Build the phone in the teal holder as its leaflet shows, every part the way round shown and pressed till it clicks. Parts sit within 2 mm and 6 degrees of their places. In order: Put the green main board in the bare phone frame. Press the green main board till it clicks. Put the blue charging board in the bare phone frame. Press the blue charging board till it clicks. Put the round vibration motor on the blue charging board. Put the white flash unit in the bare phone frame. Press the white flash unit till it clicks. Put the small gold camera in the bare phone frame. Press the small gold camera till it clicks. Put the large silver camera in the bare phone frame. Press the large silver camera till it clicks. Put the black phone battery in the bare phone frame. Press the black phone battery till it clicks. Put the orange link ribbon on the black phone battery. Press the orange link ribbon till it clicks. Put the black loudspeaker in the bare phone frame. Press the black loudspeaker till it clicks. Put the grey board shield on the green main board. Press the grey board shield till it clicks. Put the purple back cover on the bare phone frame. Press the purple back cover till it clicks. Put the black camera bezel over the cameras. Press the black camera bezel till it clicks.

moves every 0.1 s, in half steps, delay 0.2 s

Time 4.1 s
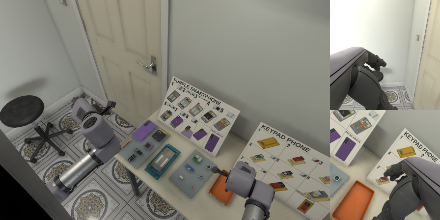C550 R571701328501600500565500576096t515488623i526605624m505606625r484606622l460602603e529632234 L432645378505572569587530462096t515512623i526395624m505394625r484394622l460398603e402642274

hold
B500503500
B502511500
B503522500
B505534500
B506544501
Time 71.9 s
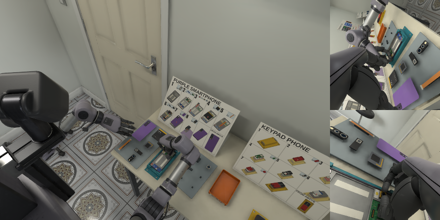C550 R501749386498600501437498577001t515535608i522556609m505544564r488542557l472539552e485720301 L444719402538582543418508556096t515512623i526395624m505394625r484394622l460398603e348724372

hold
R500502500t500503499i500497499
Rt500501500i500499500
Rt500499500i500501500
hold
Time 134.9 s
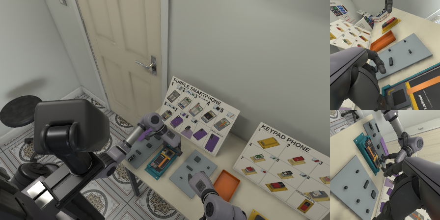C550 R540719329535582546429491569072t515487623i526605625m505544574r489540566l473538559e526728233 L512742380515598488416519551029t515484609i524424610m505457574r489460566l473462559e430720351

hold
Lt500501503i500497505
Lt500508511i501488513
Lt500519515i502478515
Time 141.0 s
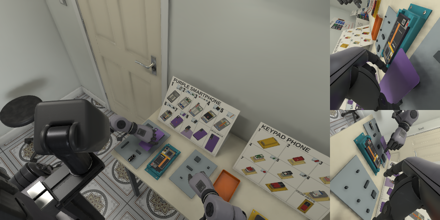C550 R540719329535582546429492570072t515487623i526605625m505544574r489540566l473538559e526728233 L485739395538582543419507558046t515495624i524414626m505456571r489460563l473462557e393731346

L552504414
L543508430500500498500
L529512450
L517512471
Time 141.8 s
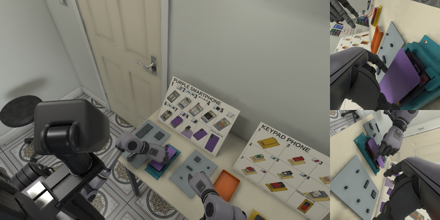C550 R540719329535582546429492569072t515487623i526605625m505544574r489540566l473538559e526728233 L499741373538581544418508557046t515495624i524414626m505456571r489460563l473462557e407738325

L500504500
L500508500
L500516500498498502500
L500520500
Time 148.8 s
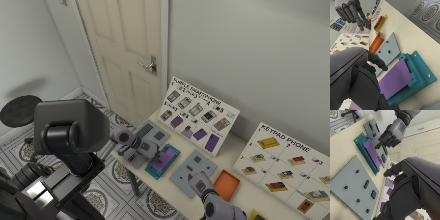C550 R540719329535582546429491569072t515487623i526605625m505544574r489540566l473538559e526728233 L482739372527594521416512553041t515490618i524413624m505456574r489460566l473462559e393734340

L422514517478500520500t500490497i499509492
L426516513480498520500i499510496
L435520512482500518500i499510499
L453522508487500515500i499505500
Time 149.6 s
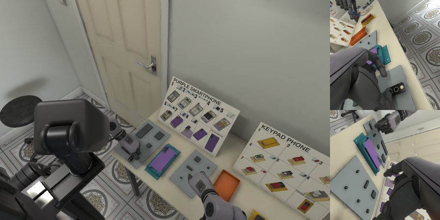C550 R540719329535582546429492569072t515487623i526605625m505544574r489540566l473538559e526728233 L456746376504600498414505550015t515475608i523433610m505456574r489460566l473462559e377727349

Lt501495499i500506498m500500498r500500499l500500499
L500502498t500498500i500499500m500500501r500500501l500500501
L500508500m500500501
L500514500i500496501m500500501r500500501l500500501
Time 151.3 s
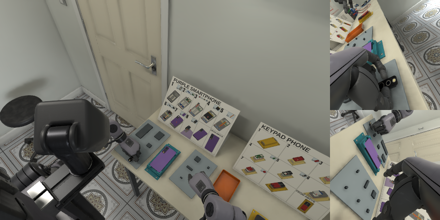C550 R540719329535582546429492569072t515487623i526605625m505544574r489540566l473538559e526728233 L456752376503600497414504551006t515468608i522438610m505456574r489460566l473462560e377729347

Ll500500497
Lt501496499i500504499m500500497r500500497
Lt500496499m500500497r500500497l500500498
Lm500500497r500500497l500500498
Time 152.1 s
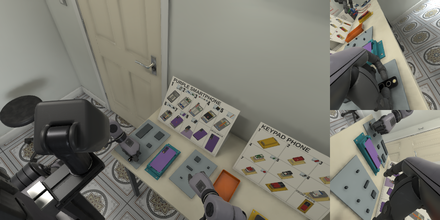C550 R540719329535582546429492569072t515487623i526605625m505544574r489540566l473538559e526728233 L456752376503600497414504550006t515469608i522440610m505456568r489460560l473462555e377729347

L502490500m500499498r500499499l500499498
L506482501
L514478503
L533474507m500500499r500499499l500499499
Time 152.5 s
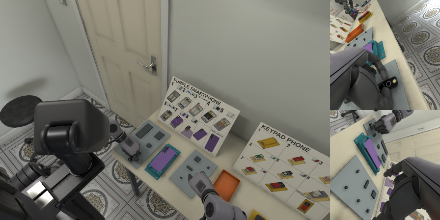C550 R540719329535582546429492569072t515487623i526605625m505544574r489540566l473538559e526728233 L456750376503600497414504550006t515469608i522440610m505456565r488459558l473462553e378728347

L557472513500498500500
L579474517
L591478520500498500500
L596484521500498500500
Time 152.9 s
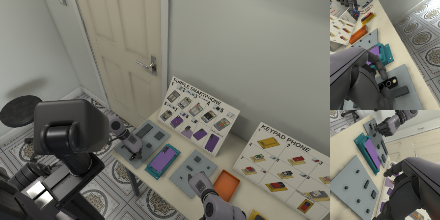C550 R540719329535582546429492570072t515487623i526605625m505544574r489540566l473538559e526728233 L465745378503600497413504550007t515469608i522440610m505455564r488458557l472461552e390729350

L596488521
L594494521500498500500
L594498521
L587504518502498500500
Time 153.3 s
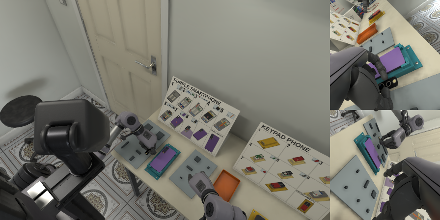C550 R540719329535582546429492570072t515487623i526605625m505544574r489540566l473538559e526728233 L484742382503600497413504549006t515469608i522440610m505456564r488458557l472461552e412726352

L573508517
L547514510502498498500
L524514506
L508510503
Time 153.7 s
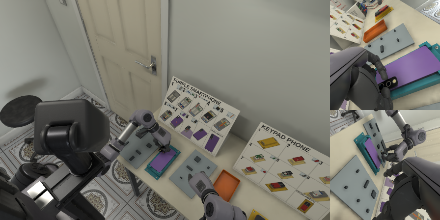C550 R540719329535582546429492570072t515487623i526605625m505544574r489540566l473538559e526728233 L501743386502600497412504548006t515469608i522440610m505456564r488458557l472461552e425721353

hold
L500502500
hold
hold
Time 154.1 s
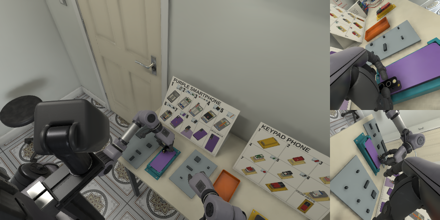C550 R540719329535582546429492569072t515487623i526605625m505544574r489540566l473538559e526728233 L503745386503600497412504548006t515469608i522440610m505456564r488458557l472461552e425721353

L500500500
L500504502
L500510502500502500500
L498514502498502500500t501495499i500505498
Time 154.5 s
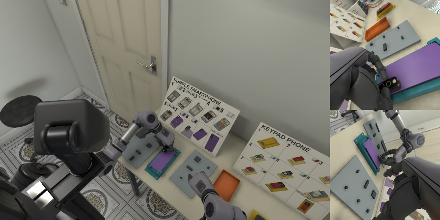C550 R540719329535582546429492569072t515487623i526605625m505544574r489540566l473538559e526728233 L503745386503600497412504548006t515469608i522440610m505456564r488458557l472461552e425721353

L498512500498502500500
L500508500
hold
hold
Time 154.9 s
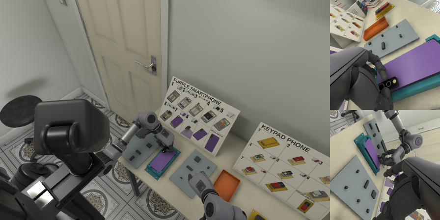C550 R540719329535582546429492569072t515487623i526605625m505544574r489540566l473538559e526728233 L502747386503600496413505549006t515469609i522440610m505456564r488458557l472461552e425721353

hold
L500502500
L498502500500502502500t501497499i500504498
L498502500t500499499i500501499
Lt500501500i500499500
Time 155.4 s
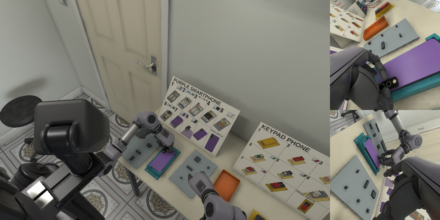C550 R540719329535582546429492569072t515487623i526605625m505544574r489540566l473538559e526728233 L502748386503600496413504549006t515469609i522440610m505456564r488458557l472461552e425721353

hold
L500500500t500502500i500499500
Lt500503500i500496500m500501503r500501503l500501503
Lt500502500m500500506r500501505l500501505
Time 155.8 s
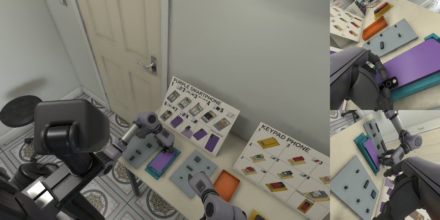C550 R540719329535582546429492569072t515487623i526605625m505544574r489540566l473538559e526728233 L502748386502600496413504550008t515470609i522439610m505456564r488458557l472461552e425721353

Lm500500506r500501505
Lm500500506r500501505l500501504
L500496500m500501504r500501504l500501503
L500490500m500501503
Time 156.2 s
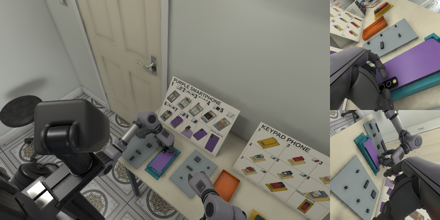C550 R540719329535582546429492569072t515487623i526605625m505544574r489540566l473538559e526728233 L502748386502600496413504550011t515472609i522436610m505456571r489459563l473462557e425721353

L500484500t500499500m500500502
L500482500r500500501l500500501
hold
L500496500
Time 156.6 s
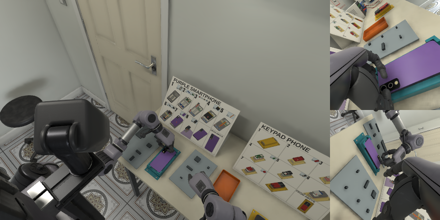C550 R540719329535582546429492569072t515487623i526605625m505544574r489540566l473538559e526728233 L502745386503600496413504550010t515471609i522436610m505457574r489460566l473463559e426720353

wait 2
L509500493493498489500
L517500486486496481500
L515506485486496481500
L509510493489496485500
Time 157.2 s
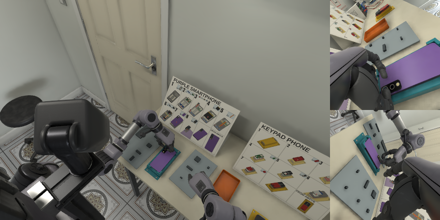C550 R540719329535582546429492569072t515487623i526605625m505544574r489540566l473538559e526728233 L504744385507600493413510549010t515471609i522436610m505456574r489460566l473463560e425721353

L504512498
L502512500
L502510498
L500510498
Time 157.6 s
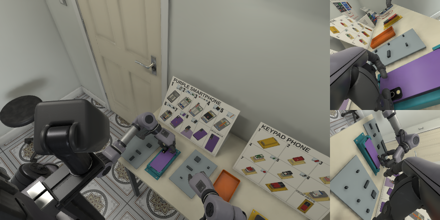C550 R540719329535582546429492569072t515487623i526605625m505544574r489540566l473538559e526728233 L506746384516598487413520546010t515471609i522436610m505456574r489460566l473463560e423722352

L500510498
L500512498
Lt500501501
L500508498t500502502
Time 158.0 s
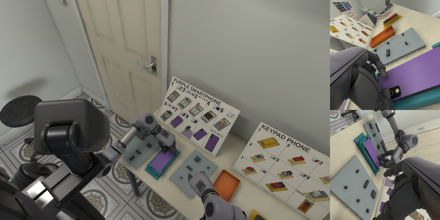C550 R540719329535582546429492569072t515487623i526605625m505544574r489540566l473538559e526728233 L506747384516598487413520546009t515470607i522436610m505456574r489460566l473463560e423723351

L498498498
L496486500t500503503
L489472511t500503502
L482466522t500501500
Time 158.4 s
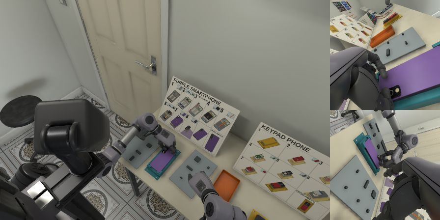C550 R540719329535582546429492570072t515487623i526605625m505544574r489540566l473538559e526728233 L506747384516598487413520546010t516470608i522436610m505456574r489460566l473463560e423723352

L484476521t500500499
Lt500499499
hold
hold
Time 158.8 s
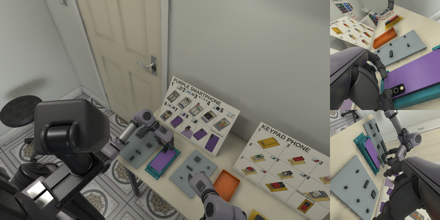C550 R540719329535582546429491569072t515487623i526605625m505544574r489540566l473538559e526728233 L503742387516598487413520546011t516472608i522436610m505456574r489460566l473463560e422721355

L505504494
L509508491
L513514485
L516518483
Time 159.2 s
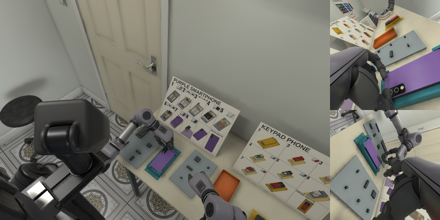C550 R540719329535582546429492569072t515487623i526605625m505544574r489540566l473538559e526728233 L503742386516598487413520546010t516471608i522436610m505456574r489460566l473463560e422721354

L511518487
L505512494
L500510498
L500508500
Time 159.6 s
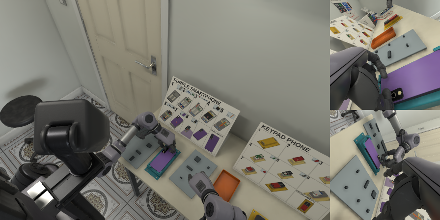C550 R540719329535582546429492570072t515487623i526605625m505544574r489540566l473538559e526728233 L506746383516598487413520546010t516471608i522436610m505456574r489460566l473463560e424722352

L500510500
L500510500
L500512500
L500514500
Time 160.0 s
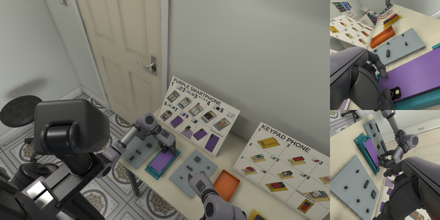C550 R540719329535582546429492569072t515487623i526605625m505544574r489540566l473538559e526728233 L506747383516598487413520546010t516471608i522436610m505456574r489460566l473463560e424723351

L500514498
L498510496t498503503
L498498496
L498484500t498504504
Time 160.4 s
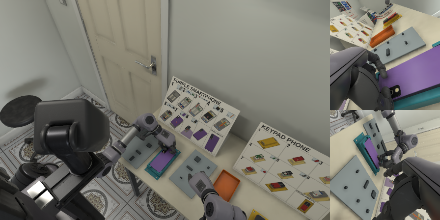C550 R540719330535582546429492569072t515487623i526605625m505544574r489540566l473538559e526728233 L506748384516598488413520546008t516469606i522436610m505456574r489460566l473463560e423723351

L489472511t499504503
L480466524t500501501
L482476520t501499499
hold
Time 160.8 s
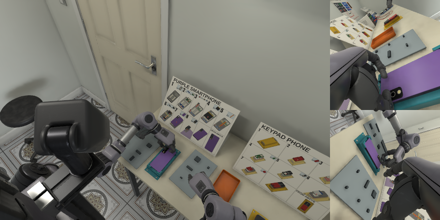C550 R540719329535582546429492569072t515487623i526605625m505544574r489540566l473538559e526728233 L504743386516598487413520546012t515473610i522436610m505456574r489460566l473463560e422722354

hold
hold
L490480497513502495500t500502500i500498500
L476458496527502490500t500505500i501495500
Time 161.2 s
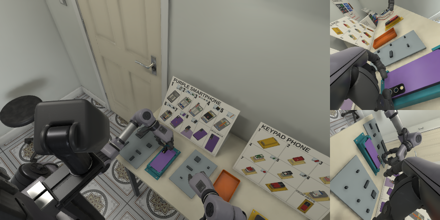C550 R540719329535582546429492570072t515487623i526605625m505544574r489540566l473538559e526728233 L503742386516598487413520546011t515472609i522436610m505456574r489460566l473463560e422721355

L453444490533500487500t500509500i501492500
L435446486533500487500t500511500i501490500
L423448485533502487500t500511503i501489503
L421454487533502487500t500510507i501489508
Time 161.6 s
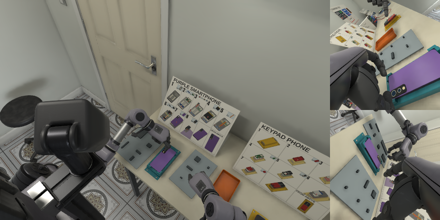C550 R540719329535582546429491569072t515487623i526605625m505544574r489540566l473538559e526728233 L493730385525596511415516551025t515481609i523426610m505456574r489460566l473463560e412726352

L417458486533502487500t500511512i501492511
L417464486531502487500t500512513i501492512
L427470487531502487500t500511509i501492508
L443478489529502489500t500510504i501489504
